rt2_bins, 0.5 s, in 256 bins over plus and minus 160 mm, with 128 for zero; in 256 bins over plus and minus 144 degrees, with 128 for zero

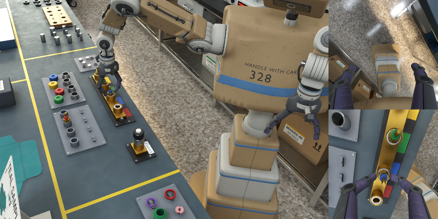R 11 -641 64, 0 0 -100, -73 69 0, 30, tips 0 -23 146, 0 23 146. L 282 31 192, 0 0 -100, 0 -100 0, 126, tips 0 75 146, 0 -74 147. Base. Camera 1032 -276 828, -77 -10 -63, -16 99 4

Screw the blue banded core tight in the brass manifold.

0 128 128 128 128 128 155 195 128 128 128 128 128 128 128 128 128 128 128 128 0 128 128 128 128 128 128 128 128 128
